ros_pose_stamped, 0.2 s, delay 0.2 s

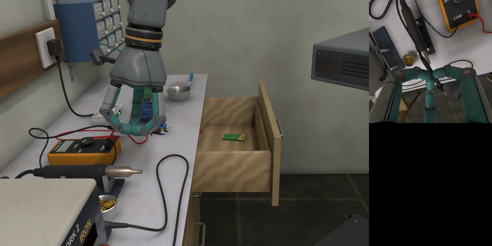R 251 615 290, 7 22 -97, -13 -96 -23, 3, tips 0 -7 132, 12 7 132, -6 3 132. Camera -267 898 552, 73 -56 -39, -63 -77 -7
pose: {position: {x: 0.2510, y: 0.6146, z: 0.2904}, orientation: {x: -0.991, y: 0.068, z: -0.029, w: 0.115}}
gripper: {position: 0.0028}
thumb: {thumb_x: 0.0000, thumb_y: -0.0073, thumb_z: 0.1323}
index: {index_x: 0.0124, index_y: 0.0070, index_z: 0.1322}
middle: {middle_x: -0.0063, middle_y: 0.0026, middle_z: 0.1321}

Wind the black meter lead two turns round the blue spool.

pose: {position: {x: 0.1819, y: 0.6110, z: 0.3669}, orientation: {x: -0.976, y: -0.047, z: -0.052, w: 0.204}}
gripper: {position: 0.0000}
thumb: {thumb_x: 0.0000, thumb_y: 0.0007, thumb_z: 0.1263}
index: {index_x: 0.0004, index_y: 0.0000, index_z: 0.1242}
middle: {middle_x: 0.0047, middle_y: -0.0024, middle_z: 0.1231}
